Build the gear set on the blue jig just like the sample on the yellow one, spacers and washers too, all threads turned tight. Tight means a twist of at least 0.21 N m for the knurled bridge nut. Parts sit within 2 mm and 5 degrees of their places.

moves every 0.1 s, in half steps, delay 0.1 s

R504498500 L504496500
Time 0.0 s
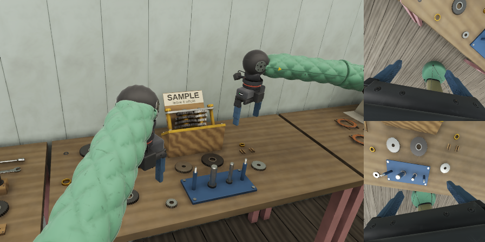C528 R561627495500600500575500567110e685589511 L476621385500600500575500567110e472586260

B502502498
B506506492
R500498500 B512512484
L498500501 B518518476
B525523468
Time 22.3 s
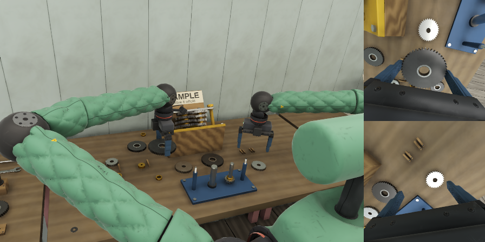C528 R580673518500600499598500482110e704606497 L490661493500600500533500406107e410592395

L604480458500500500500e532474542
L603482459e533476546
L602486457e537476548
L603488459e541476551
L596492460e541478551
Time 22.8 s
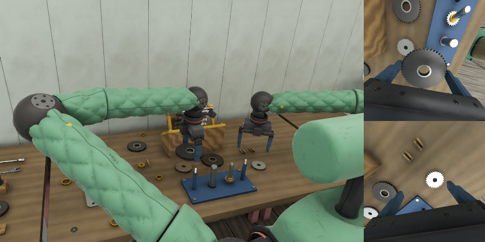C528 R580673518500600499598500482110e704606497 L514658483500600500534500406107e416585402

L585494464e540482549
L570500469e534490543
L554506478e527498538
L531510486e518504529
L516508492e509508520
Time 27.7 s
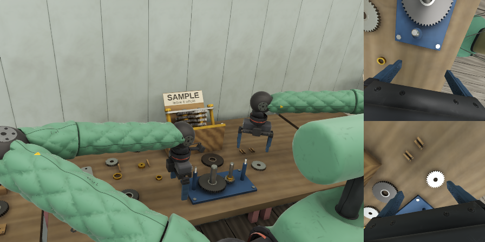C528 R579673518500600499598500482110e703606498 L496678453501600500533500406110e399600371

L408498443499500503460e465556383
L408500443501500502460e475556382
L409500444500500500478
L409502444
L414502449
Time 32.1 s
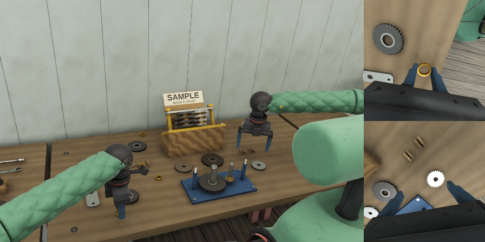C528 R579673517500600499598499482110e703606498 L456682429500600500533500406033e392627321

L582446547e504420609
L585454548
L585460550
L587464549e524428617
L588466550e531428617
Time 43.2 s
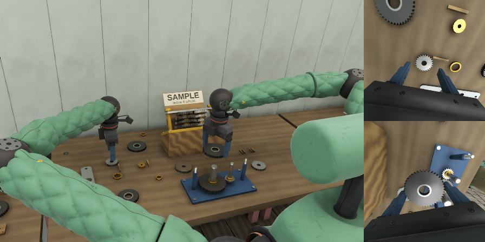C528 R536662493500600500563500422095e660587506 L431682507500600500534500406069e401606385

R492466413500548500500e467458486
R495482428498536501500e470474491
R498498442498528501500e473486496
R499510464500518500500e479498502
R501512481500510500500e482506505
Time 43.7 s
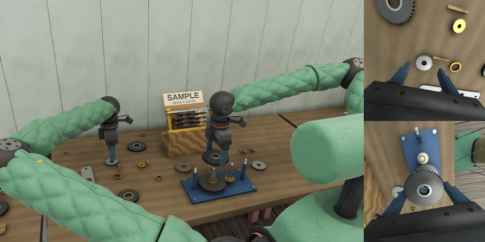C528 R534660476501600500536500407095e654579503 L431682507500600500534500406069e401606385

R502506495e489510506
R504500498500502500500e494510506
Re493508504
hold
hold
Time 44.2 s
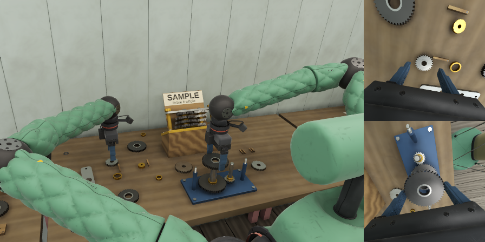C528 R534661475501600500533500406095e654579503 L431682508500600500534500406069e401606385

R502502499 L502502499
R502512499 L502512499
R502520499 L502524499
R502520499 L501532497
R501520497 L501532497e503512519
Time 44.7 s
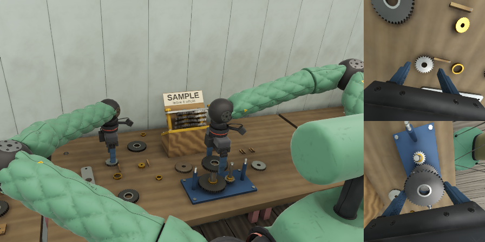C528 R534666475501600500533500406095e653581504 L431687507500600500534500406069e401609386

R503522496 L502524499
R504532498 L504514498
R504546498e485530515 L504512498
R502548499e482530514 L502504499
R504540498e486528512
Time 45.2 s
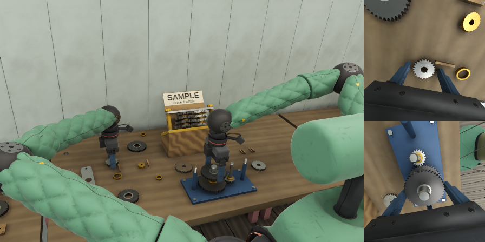C528 R534677475501600500534500406095e650586507 L431692507500600500534500406069e401610387

R504528498e488526511
R504516498e491518509
R502506499e492514506
Re494514506
hold
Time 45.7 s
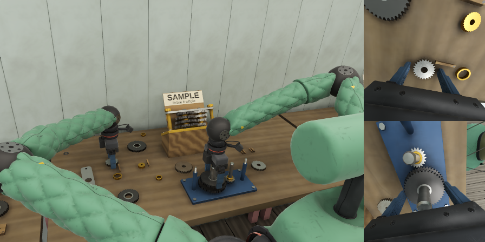C528 R534682475501600500533500406095e649588508 L431692507500600500534500406069e401610387

hold
R502500499501500502514 L502496499500500500460
L502496499500500500460
R504500498500500500500 L504498498500500500460
L504498498500500500460
R504494498 L504494498500500500490
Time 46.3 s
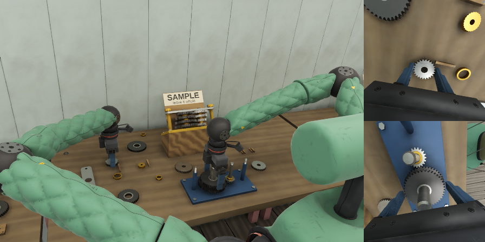C528 R534682475501600500534500406109e649589508 L431692507500600500534500406051e401610387

R506478499 L508480498500500500490
R518462500e517486493 L518462495500500500490
R543452504 L540442490
R571452510 L565432486e511472512
R593464521 L586438483e515470519
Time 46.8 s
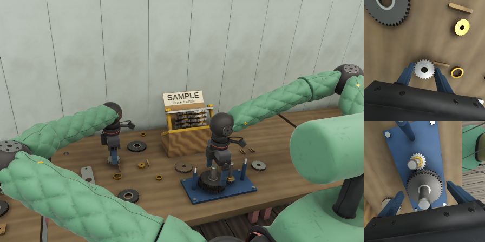C528 R540675476500600500534500406109e660585505 L436684506501600500534500406051e402606386

R601480532500500500471 L597448482e516476526
R599494540 L598460479e516480526
R593502548 L598464479e517478527
R592508557 L601468477e520478533
R586512563 L601470477e522478536
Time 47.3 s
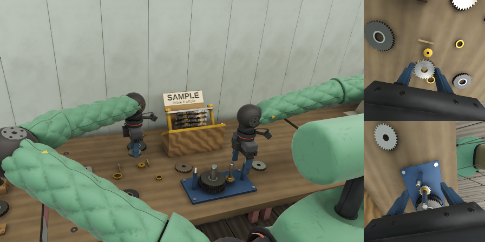C528 R563672484500600500534500406080e685589500 L458674501500600500534500406051e404599388

R582516569 L603472477e523478540
R573518572 L604474478e525478543
R562520573 L606476477e530478547
R548518569 L601478477e533478548
R535516556 L600478478500500500500e534478550
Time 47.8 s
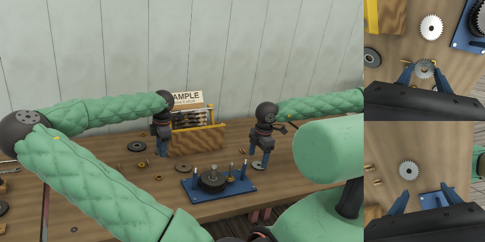C528 R583677503500600499534500406080e707598493 L486667495500600500534500406051e410592396

R524514544 L603478477e538476554
R513512529 L603482477e541476555
R507510517 L603482477e544476556
L601484477e546478557
L601484477e551478557
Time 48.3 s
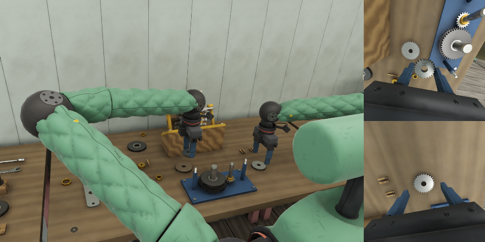C528 R589681514500600500534500406080e711603492 L516663489500600500534500406051e423582410

L600486476e553480558
L599486477e555480557
L592488478e554482555
L583492481e551486550
L568494482e543492543
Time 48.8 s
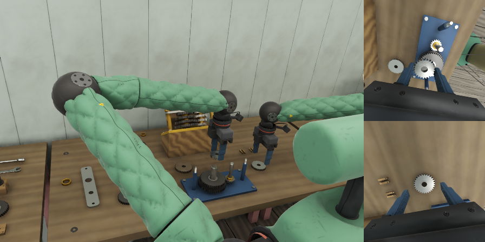C528 R589681514500600500534500406080e711603492 L541660484500600500534500406051e437575422

L550498487e532498535
L533500489
L519502492
L507500496
hold
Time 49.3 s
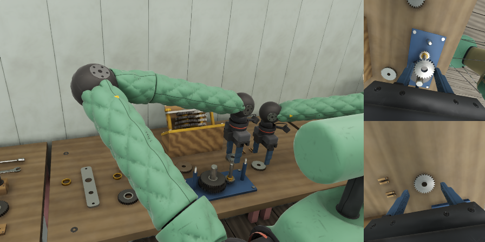C528 R589681514500600500534500406080e711602492 L551661481500600500534500406051e442573427

hold
hold
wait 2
R498496496 L495498496
R496496497
hold
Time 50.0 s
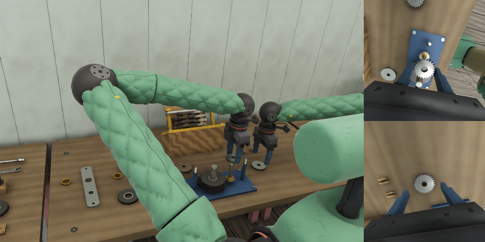C528 R589681514500600500534500406080e711602492 L551661481500600500534500406051e442574427

hold
L499496498
hold
L499506498
L502518499
L502522499
L499520498
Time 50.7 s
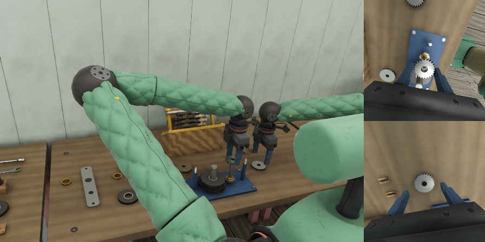C528 R589681514500600500534500406080e710602492 L552665481500600500534500406051e442576428

L498522496e502514512
L498528496e503516514
L499540498e504524520
L499550498e504532525
L498548496e503532523
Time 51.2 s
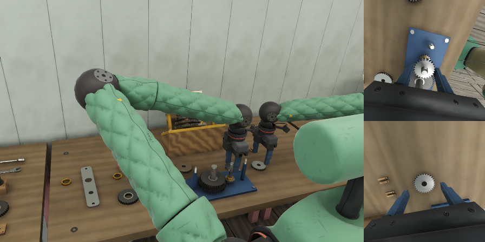C528 R589681514500600500534500406080e711602492 L552673482500600500534500406051e443578430

L498538496e501528520
L500526496e502522517
L499514498e502516512
R500498496 L499504498
hold
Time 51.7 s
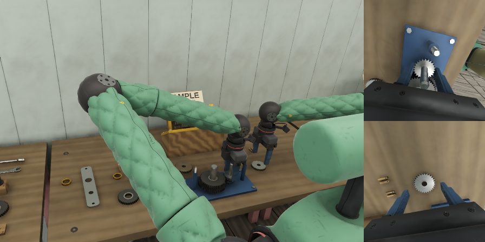C528 R589681514500600500534500406080e710602492 L551681481500600500534500406051e443582434

hold
hold
L499500498500500500513
hold
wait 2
L498490496
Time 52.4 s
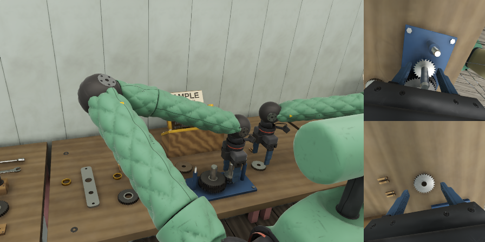C528 R589681514500600500534500406080e711602492 L551682482500600500534500406064e443583434

L495470496
L487446498500496500500
L471424502500488500500e481476465
L454414507500482500500e472472452
L433418511500478500500e464478445
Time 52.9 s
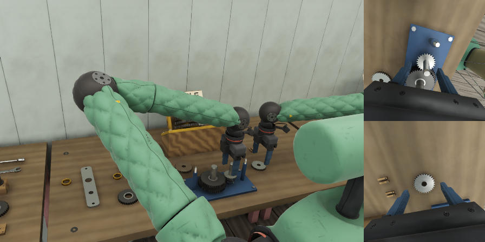C528 R589681514500600500534500406080e711603492 L547670482500600500539500408064e439576426

L419428518500474500500e455488442
L407440525500470500500e457498446
L403454531500470500479e461504453
L403462538500468500500e468508461
L403470543500466500500e473510471
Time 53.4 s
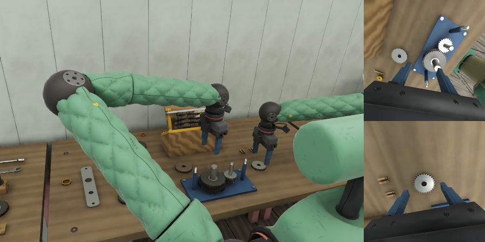C528 R589681514500600500534500406080e711603492 L525654489501600500561499421054e427574410

L405476546501466502500e480512479
L405482551501466502500e484512488
L406488557501464502500e490514498
L409492562501462502500e496514509
L412496568500462500500e500516518
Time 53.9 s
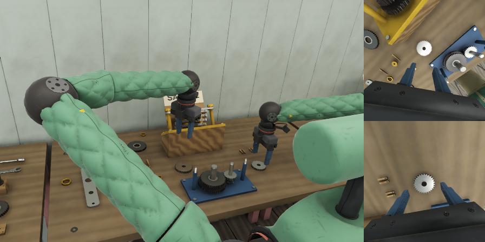C528 R589681514500600500534500406080e711602492 L500649504500600500583500444043e423576405

L415500570500462500500e508518528
L422504574501462502500e513518536
L426508578501462502500e517520545
L429512583501464502500e522522554
L433518586501464502500e529526562
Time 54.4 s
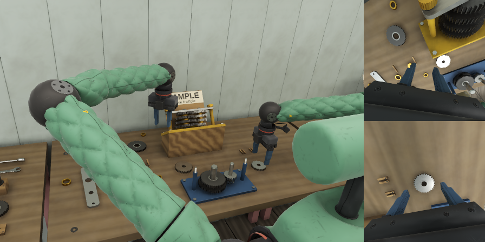C528 R589681514500600500534500406080e711602492 L479651524501600499597499476043e425580412

L440522587503464501500e531530567
L445528588503466501500e537536573
L448534589503466501500e542542582
L456544587501468502500e548548585
L463552588501470502500e553558590
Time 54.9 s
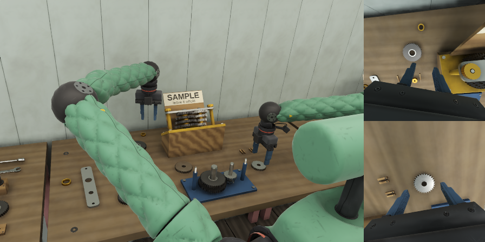C528 R589681514500600500534500406080e711602492 L463658548501600499600499508043e434587427

L470560580503474501500e550564585
L479568566503476501500e545566576
L487568548503480501500e538562563
L495560528501486502500
L498546513503492501500
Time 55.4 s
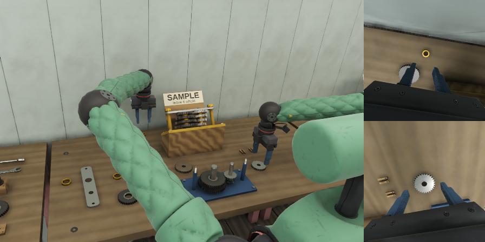C528 R589682514500600500534500406080e711602492 L457675566500600499596500530043e442599441

L500532504503494501500
L500520500500496500500
L502506499500498500500
hold
L498496496
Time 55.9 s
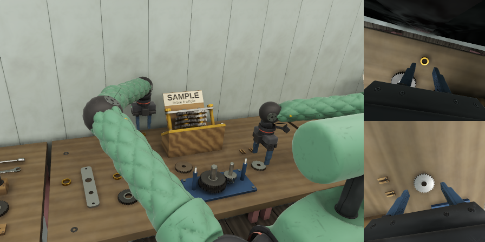C528 R589681514500600500534500406080e711602492 L457682567500600500594500534043e442602443

hold
hold
L498508496
L496520497
L496530497e513530520
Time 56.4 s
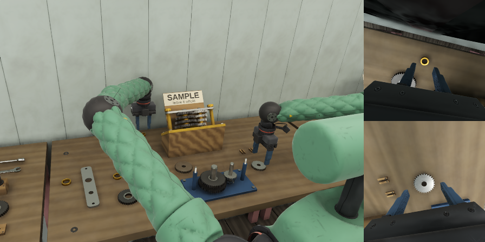C528 R589681514500600500534500406080e711602492 L457683567500600500594500534043e442603443

L498532496e513530520
L500530496e511532521
L500524496e511530521
L499514498
L499508498
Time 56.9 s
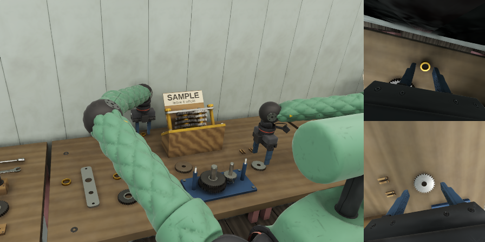C528 R589681514500600500534500406080e711602492 L457691567500600500594500534043e442606444

hold
hold
L500498496500500500460
L500498496500500500460
L498496496500500500463
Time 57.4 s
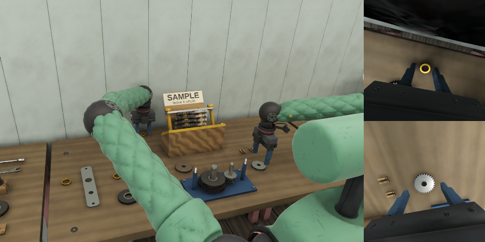C528 R589681514500600500534500406080e711602492 L457693567500600500594500534027e442606444

hold
L499494498
L500480496
L501460493500502500500
L503432485502508499500
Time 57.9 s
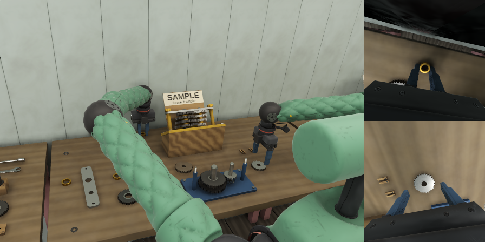C528 R589681514500600500534500406080e711602492 L457690567500600499594500533025e442605443

L506410474502516499500e498468488
L510404456500520500500e492458477
L516408441498524501500e485460467
L522422431499528498500e477466460
L529432423499530498500e474466455
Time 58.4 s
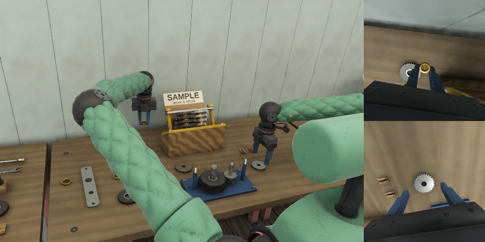C528 R589681513500600500534500406080e711602492 L460668557499600500599500517025e435591431

L536442415499532498500e472470452
L542450409500534500500e472476452
L549458410497534499500e474484455
R499496498 L556466409497536499500e477488460
L559476412497536499500e481490465
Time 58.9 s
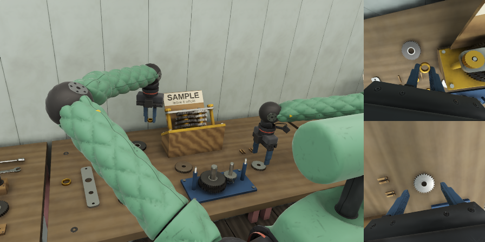C528 R589681513500600500534500406080e711602492 L470655535500600500599500487025e426582415

L565480413499538498500e483492468
L571482417499538498500e488496477
L574486417500538500500e492496484
L577492423498538501500e495498491
L580494425499538498500
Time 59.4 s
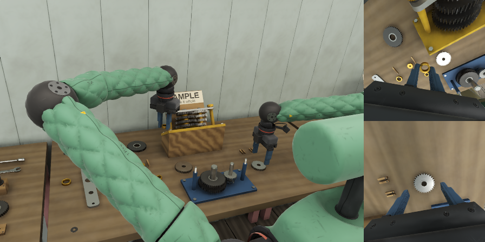C528 R589681514500600500534500406080e711602492 L488651513499600501589501454025e422578405

L583498431499538498500e506500506
L586500436499538498500e512496514
L591502438497538499500e518496525
L593504441499536498500e522498533
L598508445499534498500e525498539
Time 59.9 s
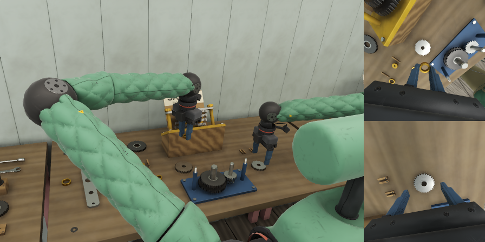C528 R589681514500600500534500406080e711603492 L511651495500600500568500427025e425575406

L594510452500532500500e531498545
L597512457500530500500e537498553
L597514462499528498500e542498557
L592516469499524498500e545502560
L582520474499522498500e544506556
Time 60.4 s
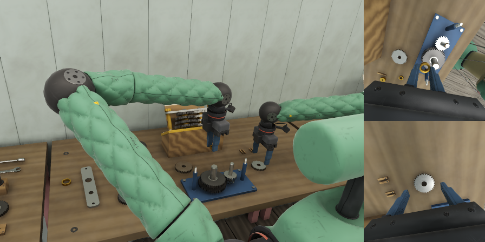C528 R589681514500600500534500406080e711602492 L534654485500600500547500412025e432573415

L568520482501518497500
L550520487502512499500
L528518492500506500500
L513514495500504500500
L504506498
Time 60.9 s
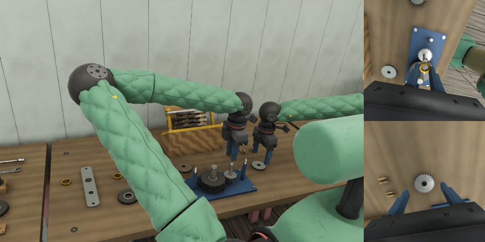C528 R589681514500600500534500406080e710603492 L550661481500600499534500406025e441573426

hold
hold
R499508498 L499508498
R499520498 L499518498
R499530498 L497524499e500516513
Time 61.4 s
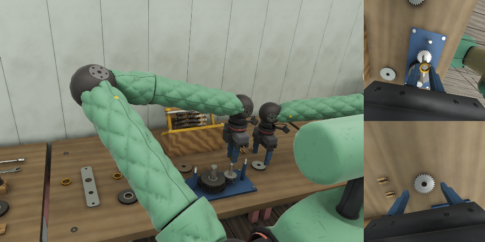C528 R589684514500600500534500406080e710604493 L550664481500600500534500406025e442575427

R498534496 L496520497e502512512
R498530496 L498520496e500516513
R498524496 L500524496e502520517
R499516498 L500536496e501526520
R499508498 L499544498e503528523
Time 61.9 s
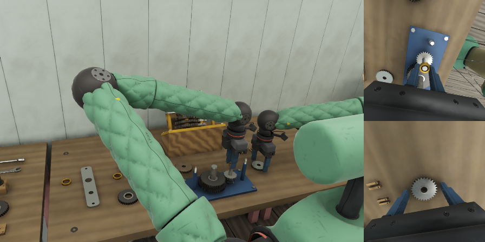C528 R589691514500600500534500406080e709606494 L550670481500600500534500406025e442576428

L498544496e503528523
L498534496e501524520
L498524496e501520515
L498514496e501516511
hold
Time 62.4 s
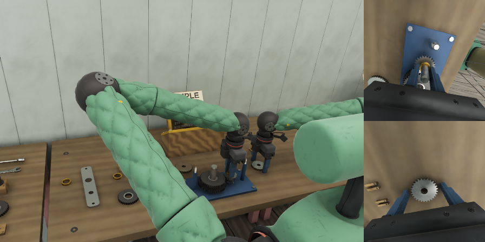C528 R589692514500600500534500406080e709607494 L550680481500600500534500406025e442581432

L498500496
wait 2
R499498498500500500460 L498498496500500500513
R499498498500500500460
R499498498500500500460
R498496496500500500490
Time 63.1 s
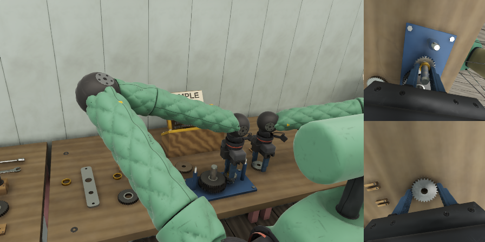C528 R589692514500600500534500406062e709607494 L550680481500600500534500406038e442581432

R498486496500500500490 L499488498
R498468496500500500490 L497470499
R494440494e494476497 L485446497
R489410488e490462494 L468426495500498500500
R477396478e480458497 L444422493500496500500
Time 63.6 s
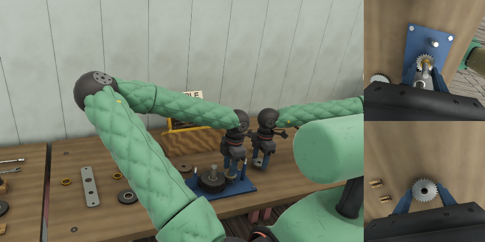C528 R588684513500600500534500406062e710602493 L548673481500600500534500406038e439577427

R464396467e470456503 L421432492500494500500
R449410455e453454509 L406450494500494500500
R435426442e438454515 L397464494500494500500
R424448434e425458522 L393478491500494500514e439524428
R421466429e416462525 L395486490500494500500e443526431
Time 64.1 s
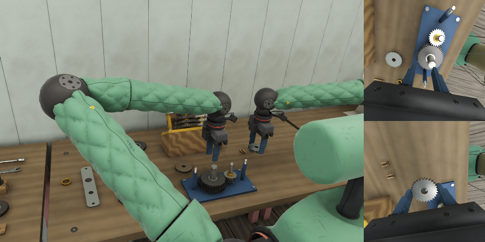C528 R575661502500600500534500406062e698589494 L526659480500600500539500408038e423578406

R419480425e409466526 L392494490500494500500e445530432
R424492430e411476525 L392500490500492500500e449534434
R437500441e421484522 L393502491499492503500e453538437
R449506452e432492518 L393504491499492503500e458538439
R463508465e447498515 L393508491501492502500e461540439
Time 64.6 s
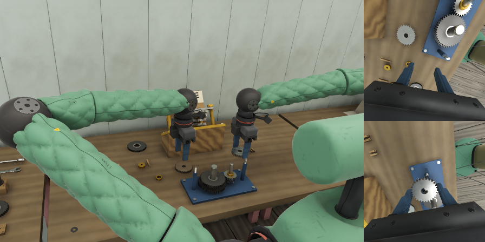C528 R556659485501600500533500406062e677581499 L497659478500600500544500410052e409586386

R479510477 L393510491501492502500e463540440
R492506489 L394512493500492500500e468540445
L396512492500492500500e473540449
L396514492501492502500e476538451
R504496498 L396516492499492503500e479536457
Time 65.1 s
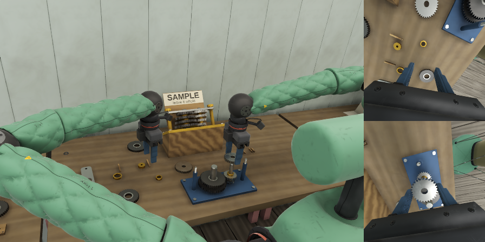C528 R551661481500600500534500406062e673580500 L468662477501600500551500414052e400596368

L398518491499494503500e482536462
L398518491500492500500e485534463
L396520492500492500500e486532465
L396520492501492502500e488532470
L399520493501494502500e490530478
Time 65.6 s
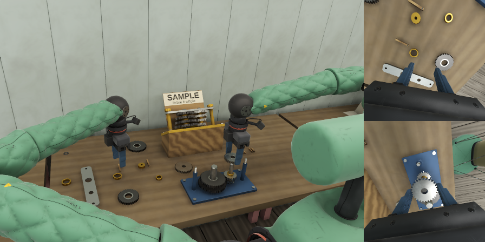C528 R551661481500600500534500406062e673580500 L440668475501600500557499418052e395605356

L398522491501494502500e492528481
L400522492501494502500e494522485
L398526491499494503500e494524489
L400524492499494503500e495522496
R502496499 L410524494500494500500e496516497
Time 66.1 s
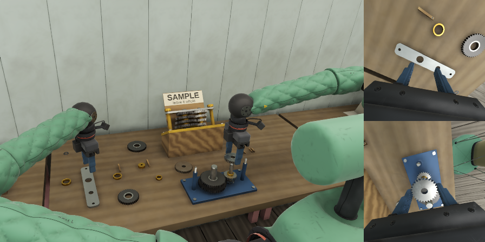C528 R551661481500600500534500406062e674581500 L412675473500600499561499421052e393612348

L427520496
L441518495501498502500
L459514495501498502500
L476510497
L490504498
